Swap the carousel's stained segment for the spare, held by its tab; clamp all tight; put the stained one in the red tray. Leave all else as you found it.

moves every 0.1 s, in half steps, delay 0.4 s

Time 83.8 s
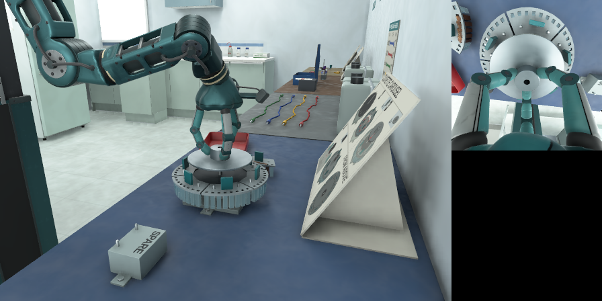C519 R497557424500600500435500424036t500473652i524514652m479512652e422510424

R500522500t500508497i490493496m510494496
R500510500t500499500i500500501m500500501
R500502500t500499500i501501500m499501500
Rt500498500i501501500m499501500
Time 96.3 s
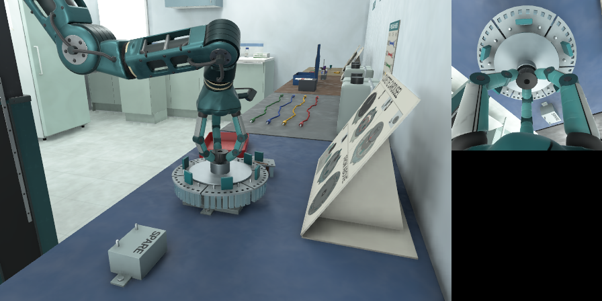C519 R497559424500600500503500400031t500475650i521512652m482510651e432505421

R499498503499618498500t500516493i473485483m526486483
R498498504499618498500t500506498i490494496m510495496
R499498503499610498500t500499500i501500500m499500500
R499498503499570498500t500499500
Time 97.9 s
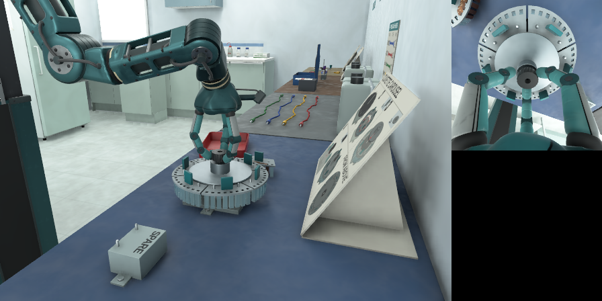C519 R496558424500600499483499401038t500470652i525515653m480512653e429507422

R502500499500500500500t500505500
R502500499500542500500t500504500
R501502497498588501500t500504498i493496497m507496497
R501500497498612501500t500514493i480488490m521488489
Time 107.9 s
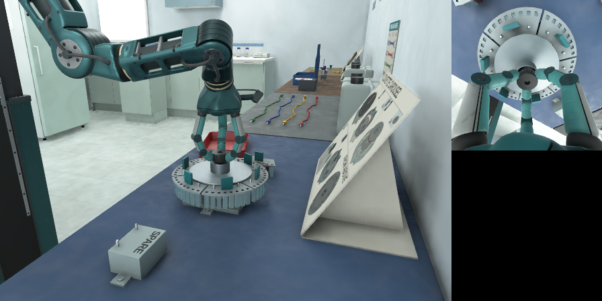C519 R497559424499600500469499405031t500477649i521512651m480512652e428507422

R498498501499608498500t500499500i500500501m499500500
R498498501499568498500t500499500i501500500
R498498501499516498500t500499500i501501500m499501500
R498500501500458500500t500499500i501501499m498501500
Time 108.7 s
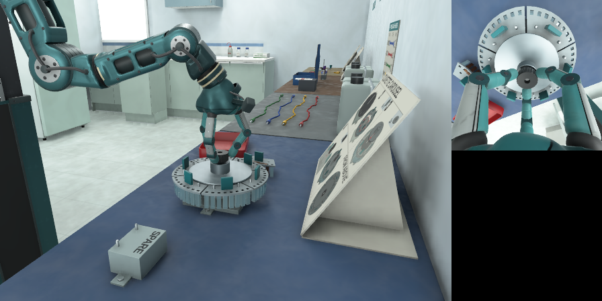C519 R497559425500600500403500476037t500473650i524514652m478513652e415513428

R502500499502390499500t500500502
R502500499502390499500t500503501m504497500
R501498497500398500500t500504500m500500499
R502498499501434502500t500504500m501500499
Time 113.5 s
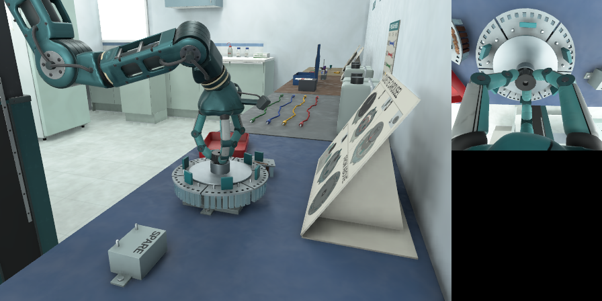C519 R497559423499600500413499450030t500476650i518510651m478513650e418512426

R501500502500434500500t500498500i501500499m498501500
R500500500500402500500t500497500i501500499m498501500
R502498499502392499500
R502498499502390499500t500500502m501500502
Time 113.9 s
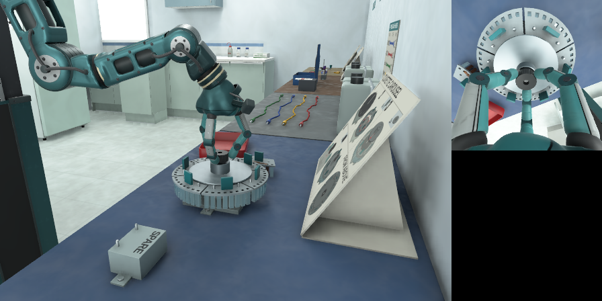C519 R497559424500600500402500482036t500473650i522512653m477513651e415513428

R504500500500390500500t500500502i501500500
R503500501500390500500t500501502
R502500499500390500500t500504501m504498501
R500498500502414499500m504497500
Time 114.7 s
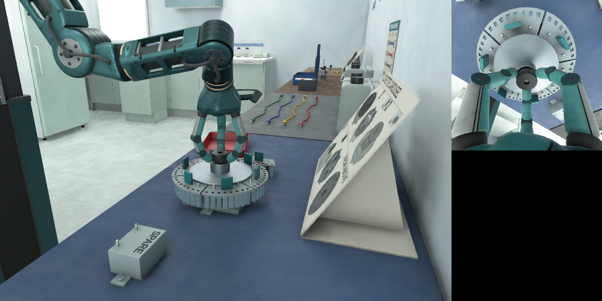C519 R497559424501600500507500400037t500474653i524514652m477513653e433504421

R501500497500522500500t500518492i478487489m526485486
R501500497500558500500t500525486i470483481m534481478
R501500497497592499500t500522488i475485485m529483481
R501498497497610499500t500524487i472484483m532482479
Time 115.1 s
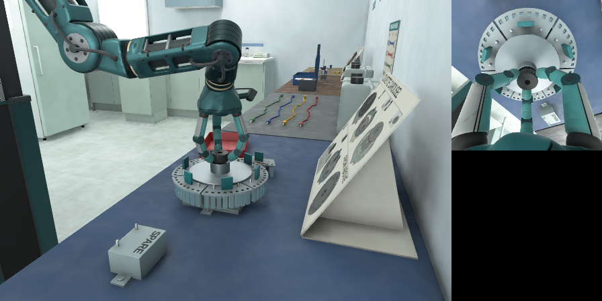C519 R497559424500600500513500401033t500477653i523513652m478513653e435503421

R500498496499616498500t500526485i469482480m535480476
R498498497501616497500t500528484i468482478m536479474
R498498497499616498500t500515493i482490491m520489489
R498498497500618500500t500499500i500500501m500500501
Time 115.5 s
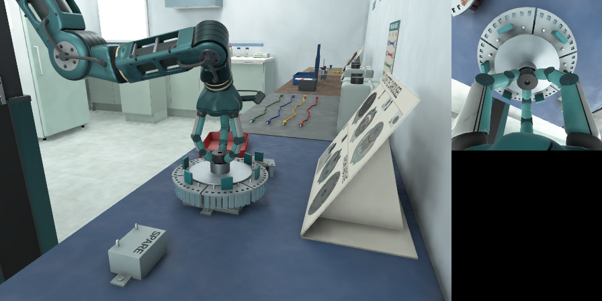C519 R497559424499600499458499409030t500478652i521512651m480512652e426508423

R498498497499592498500i501501500m499500500
Rt500499500i502501500m499501500
R497500499497484499500t500499499i502501499m499501499
R497500499498434501500t500499499i502501499m498501499
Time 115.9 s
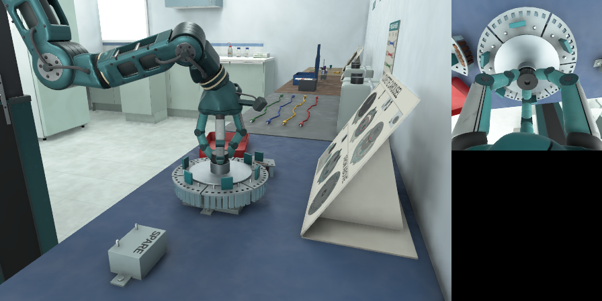C519 R497559424499600500405499469032t500477652i521512651m479512653e416512427

R499500498500402500500t500493499i506504500m494504499
R502500499502390499500t500492500i505503501m494503500
R501500502502390499500t500499500i499499501m504498500
R501500502500390500500t500499500i498499501m503498500
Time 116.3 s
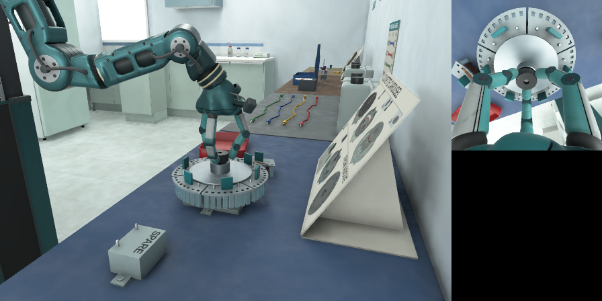C519 R497559424500600499405499468037t500473652i524514651m477513652e416513427

R501500502501390502500t500499500m504498500
R502500499501390502500i497498500m504498500
R502498499501412502500i496498500
R502500499500452500500m504498500
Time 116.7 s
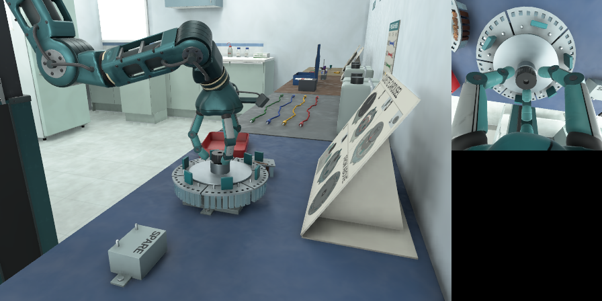C519 R497559424501600499455500411043t500469652i526515652m476514652e425509423

R500500500500480500500i496498500m499500500
R500500500500490500500t500503500i496498499m505497498
R501500502500518500500t500513496i485491493m516491492
R501500502500566500500t500523491i473485483m528484482
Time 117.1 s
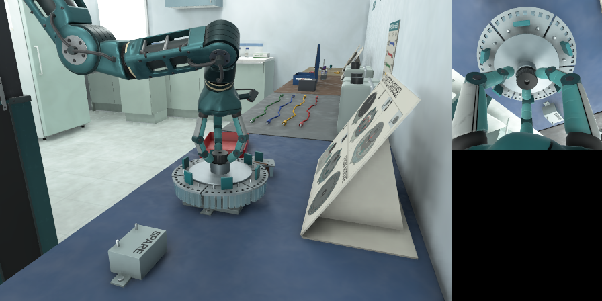C519 R497559424500600500514500401041t500466652i523513652m478513653e435503421

R498500501500604500500t500526487i467481476m535480475
R499498503500616500500t500521489
R499498503500618500500t500521490
R499498503501618497500
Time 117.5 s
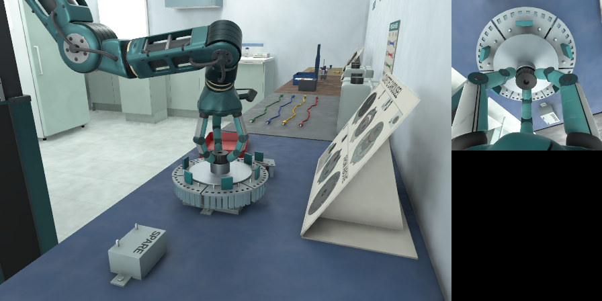C519 R497559424500600499498499400032t500474650i520512651m480512652e432505421

R499498503501618497500t500511496i483490491m519489490
R501498502499618498500t500500499i499500500m500500501
R501496502499590498500t500499500i501500500m499500500
Rt500499500i501501500m499501500
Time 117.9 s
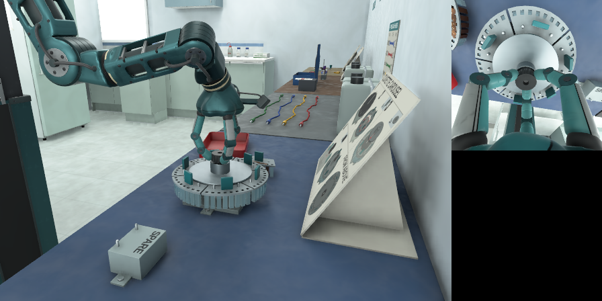C519 R497560424499600500425499434030t500475649i520511651m480511651e420511425

R501498502499486498500t500499500i501501499m499501499
R500500500499434498500t500498500i501501499m498501499
R502500499500402500500t500497500
R502500499500392500500t500498500i501501500
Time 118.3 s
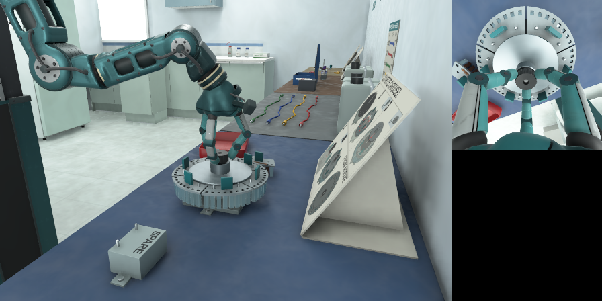C519 R497559424499600500401500488035t500473650i522513652m478512652e415513428

R502500499500390500500t500500502i503502501m502499501
R502500499502390499500t500500502m502499501
R502498499503390501500t500500502i502501501
R502500499501390502500t500503501i501501501m504498500
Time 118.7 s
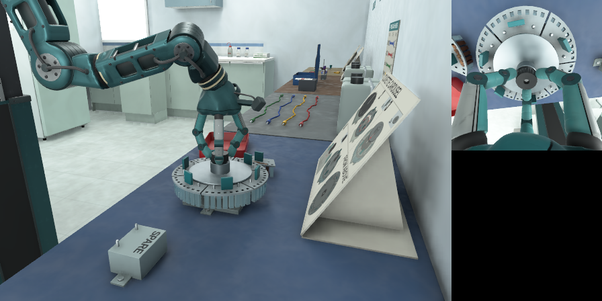C519 R497559424500600499424499435039t500470650i524514651m477513651e420511425

R502500499500414500500m499500500
R500500500500456500500t500504500
Rt500505500
Rt500505500
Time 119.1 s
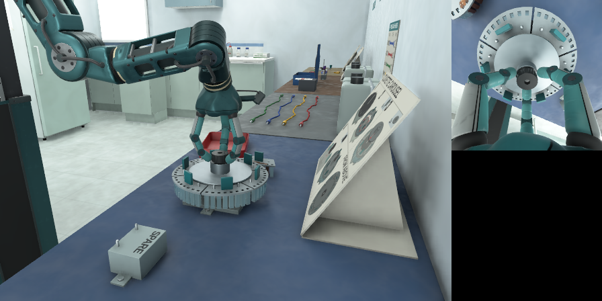C519 R497559424500600500493500400040t500471652i526515652m478513653e431505421

Rt500505500
Rt500507497i489494496m511494496
R501500497500506500500t500512494i482489492m518490491
R501500497500540500500t500514493i481489491m520489490
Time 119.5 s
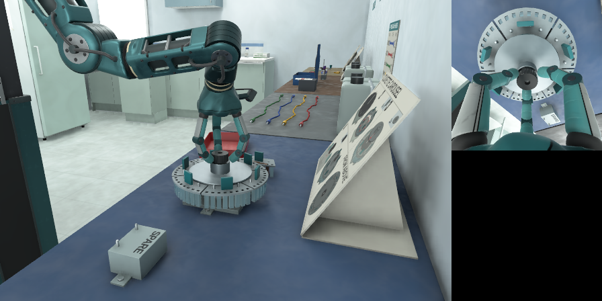C519 R497559424500600500513500401038t500476653i527515653m477513653e434503421

R501500497500578500500t500517491i481489490m522487488
R501498497500602500500t500519490i478487488m524486486
R501498497500612500500t500522489i475485486m527484483
R501498497499616498500t500525487i472484483m530482480
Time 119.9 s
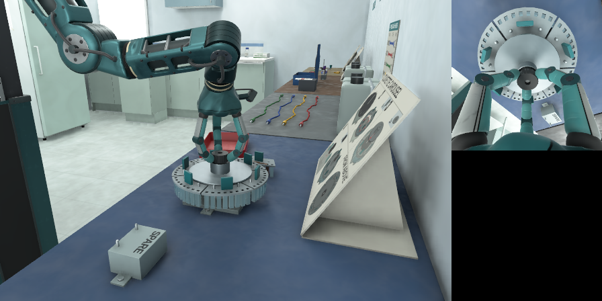C519 R497559424500600500502500400032t500477652i522513651m479512652e433504421

R498498497499618498500t500520490i477487487m525485485
R498498497499618498500t500507497i492495497m509495496
R498498497499610498500t500499500i501500500m499500500
R498498497499568498500t500499500i501501500m499501500
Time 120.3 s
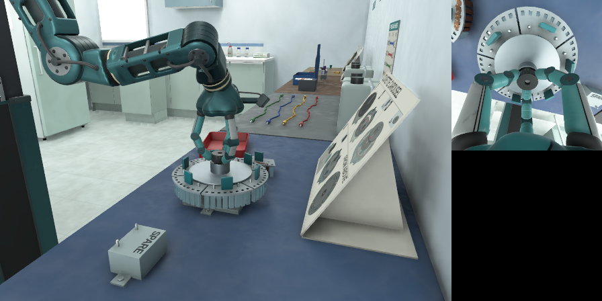C519 R497560424499600500433500426031t500478652i521512651m479512652e421510424

R497498499499516498500t500498500i502501500m499501500
R497500499498458501500t500498500i502501500m499501500
R499500498498414501500t500494500i505503500m495503500
R501500497500392500500t500493500i505503501
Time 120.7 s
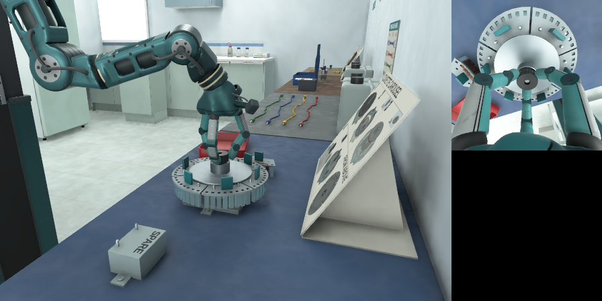C519 R497559424500600501401500487035t500475652i523513651m478513652e415513428

R500500500502390499500t500499500i499500501m502499500
R501500502500390500500t500499500i498499501m504498500
R501500502500390500500m504498500
R502500499501390502500i496498500m504498500
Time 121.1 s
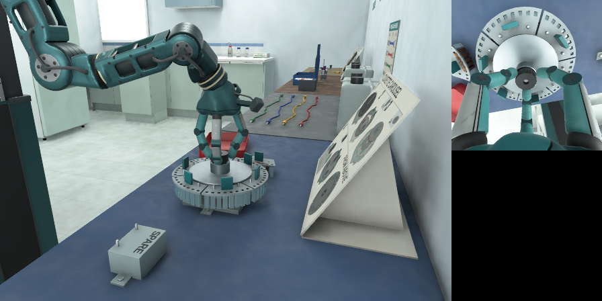C519 R497559424500600499418499443044t500470652i527515651m474515652e418512426

R502498499501398502500t500499500i496498500m504498500
R502498499501430502500i496498500
R500500500500466500500t500501500i499500500m501500500
R500500500500488500500t500508498i491495496m510494496
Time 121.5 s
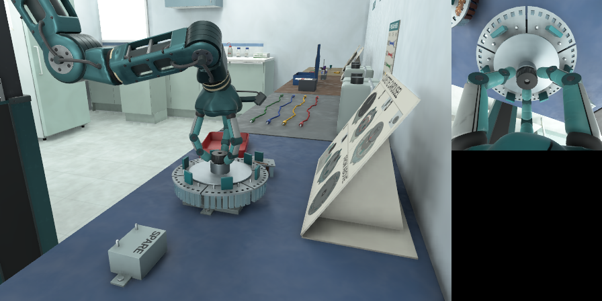C519 R497560424500600499483499402041t500469652i525514652m478513652e429506422

R501500502500500500500t500518493i479488488m522488488
R500500500500542500500t500527487i467481478m532481477
R501500502500588500500t500524488i466480476m534481475
R501498502500612500500i467481477
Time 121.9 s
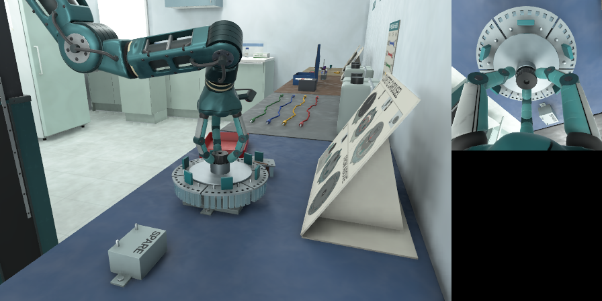C519 R497559424500600500517500401037t500470652i523513652m479512653e435503421

R500498500500616500500
R500498500499616498500
R500498500499616498500t500517492i474485485m526485484
R500498500499616498500t500506498i491495496m510495496
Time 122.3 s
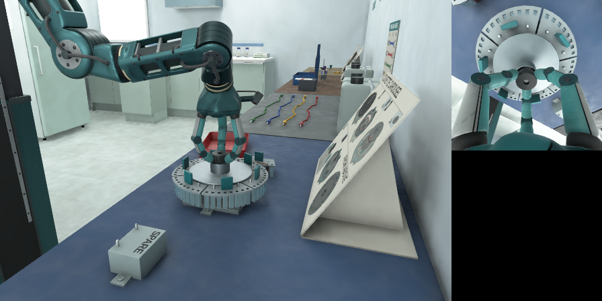C519 R497560424499600500467499405030t500475650i520512651m481511651e427507422

R500498500499608498500t500499500i501500500m499500500
R500498500499568498500t500499500
R502498499499516498500t500498500i501501500m499501500
R499500498500456500500t500498500i501501500m499501500
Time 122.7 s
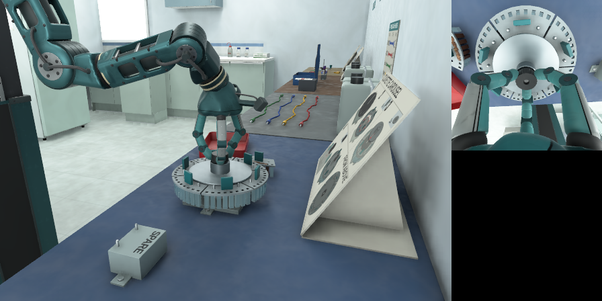C519 R497560424499600500408499460031t500475650i521512651m481511652e417512427

R499502498501414502500t500496500i503502500m498501500
R500502500501394502500t500497500m498501499
R501500502500390500500t500499502i499499501m502499500
R500498500502390499500t500501502i497498501m504498500
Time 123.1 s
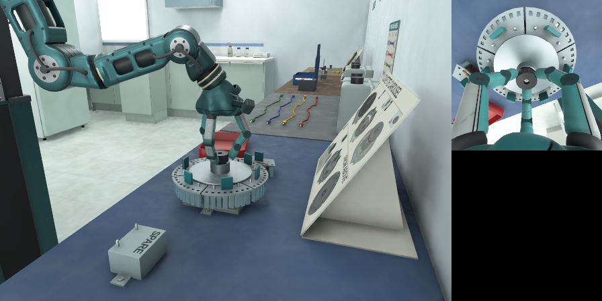C519 R497559424500600500403500476036t500472651i523513652m478513652e415513428

R500500500503390501500m503498500
R502500499501390502500t500504500i495497500m504498500
R502500499501396502500t500505500i500500499m499500500
R501498502501432502500t500505500i500500499
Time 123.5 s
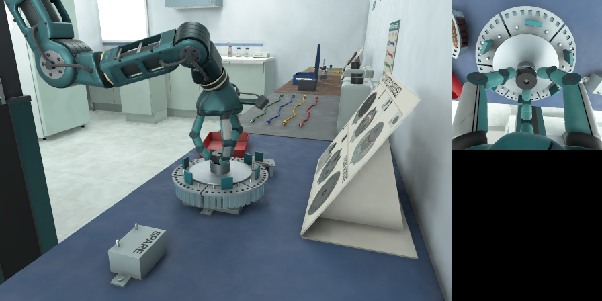C519 R497559424500600499446499416039t500470652i524514653m478513652e423510424

Rt500505498i491495496m507496497
R500500500500496500500t500515493i476487488m523487488
Rt500524487i465480478m535480477
Rt500527485i463479474m537479472
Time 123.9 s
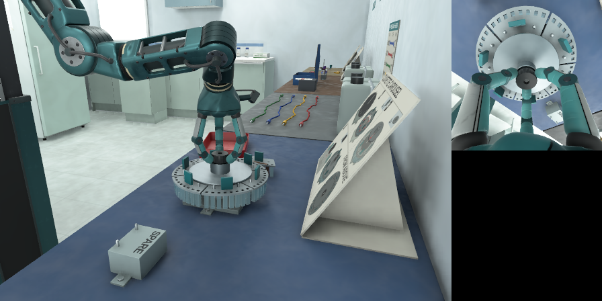C519 R497559424500600500511500401036t500474653i523513653m478513653e434504421

Ri464480474m537479473
Ri464480475m536480473
R498496501i464480475m536480473
R497496502i464480475m536480473
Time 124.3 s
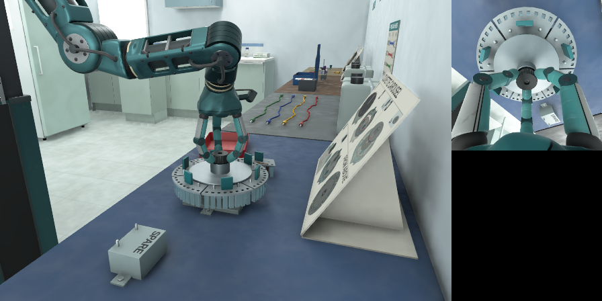C519 R497560424500600500513500401031t500476651i521512652m480512652e435503421

hold
Ri464480474m536480473
Ri464481474m537480473
Ri463481474m537480473
R498496501500522500500i463481475m537480473
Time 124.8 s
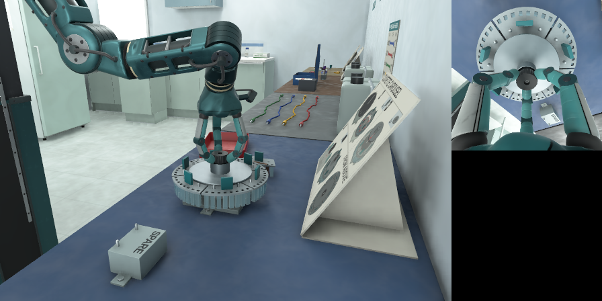C519 R497560424500600500513500401031t500476651i521512652m480512652e434504421

R498496501500558500500i463481475m537480473
R497496499500592500500i463481475m537480473
R496496500500608500500i463481475m537480473
R496498500500616500500i463481475m537481473
R496498500500618500500i463482475m537481473
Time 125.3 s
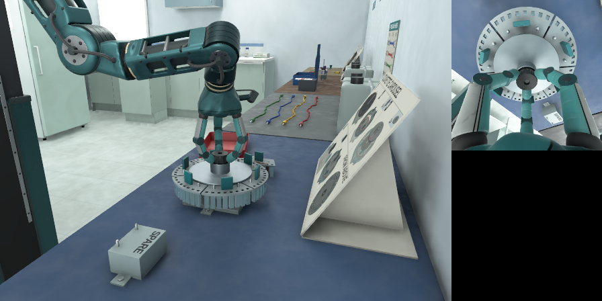C519 R497560424500600499495499400031t500476651i520512652m480512652e431505421

R496498500499618498500t500514494i480490490m521489489
R494498501499616498500t500501500i500500501m501500500
R496496500501590497500t500499500i501500500m499500500
Rt500499500i501501500m499501500
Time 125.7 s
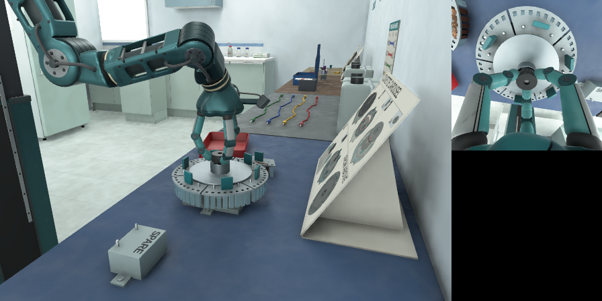C519 R497560424499600500425499434031t500476651i520512652m480512652e420511425

R497500499499486498500t500499499i501501499m498501499
R497502499498434501500t500499499i502501499m498501500
R499500498498402501500t500494500i506504500m493504500
R502498499500392500500t500493500
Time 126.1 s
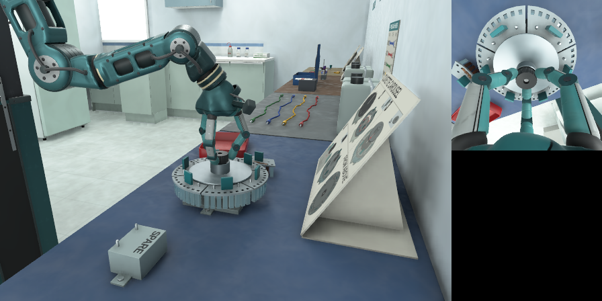C519 R497559424500600501401500488035t500473652i522513653m479512653e414513428

R503498501502390499500t500498500i496498500m504498500
R503500501502390499500t500499500i496498500m504498500
R502500499500390500500t500499500
R502498499501390502500i500500499m504497500
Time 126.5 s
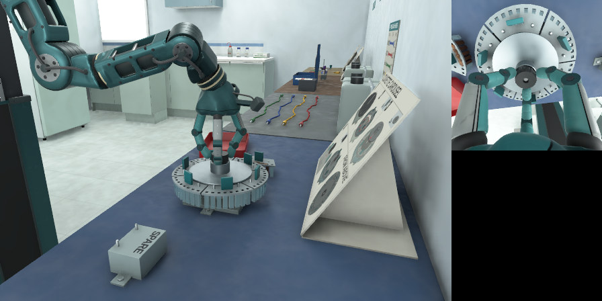C519 R496559424500600499424499435046t500467652i527515652m474515652e419511425

R501498502501412502500i500500499m504498500
R501498502501450502500m504498500
R500500500500480500500t500504499i494497498m506496497
R500500500500492500500t500516495i480488491m520489489
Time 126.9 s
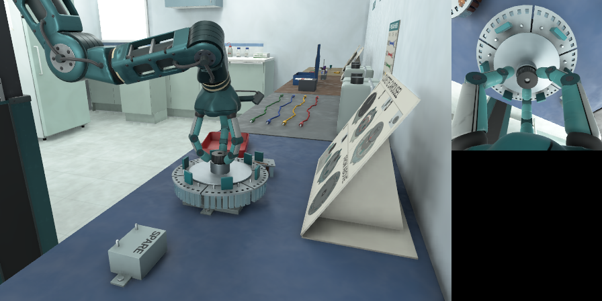C519 R497559424501600500493500400042t500465652i524514653m478513652e431506421

R500500500500520500500t500526489i468482480m531482478
R501500502500566500500t500525488i465480476m534480474
R501498502500602500500t500519491
R499498503500614500500t500518492i467481478
